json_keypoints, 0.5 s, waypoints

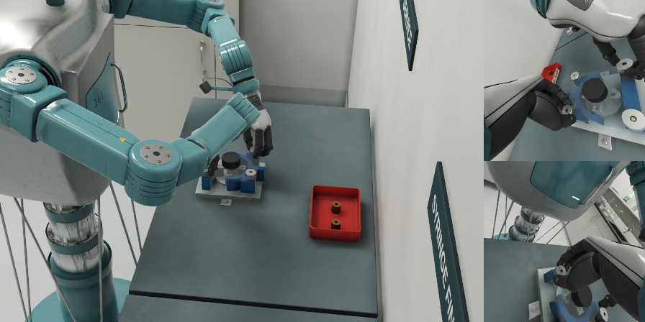R 368 -42 72, 0 -1 -100, -72 70 -1, 17, tips 15 31 124, 24 62 125, 7 63 125. L 471 45 71, -1 1 -100, -66 75 1, 17, tips 16 -30 124, 24 -62 125, 6 -62 125. Base. Camera 600 -1296 1062, -9 79 -61, 99 12 0
{"right": {"points": [367.6, -41.3, 192.1, 381.2, -55.3, 72.2, 354.9, -29.5, 71.9], "thumb": [14.9, 30.6, 124.0], "index": [23.8, 62.5, 125.2], "middle": [6.6, 62.5, 125.0]}, "left": {"points": [472.0, 44.1, 190.9, 459.0, 58.9, 71.1, 483.6, 31.2, 70.8], "thumb": [15.8, -29.8, 124.3], "index": [23.7, -61.6, 125.2], "middle": [6.0, -61.9, 125.2]}, "base": [0.0, 0.0, 0.000]}

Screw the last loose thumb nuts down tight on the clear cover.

{"right": {"points": [367.7, -42.1, 192.2, 366.8, -53.6, 72.2, 368.9, -31.5, 72.2], "thumb": [16.9, 46.1, 119.0], "index": [22.4, 55.4, 123.3], "middle": [6.3, 54.7, 122.2]}, "left": {"points": [473.8, 44.9, 191.7, 475.3, 56.6, 71.8, 471.5, 34.8, 71.7], "thumb": [16.3, -46.2, 119.4], "index": [22.7, -53.6, 123.2], "middle": [5.9, -53.9, 122.3]}}
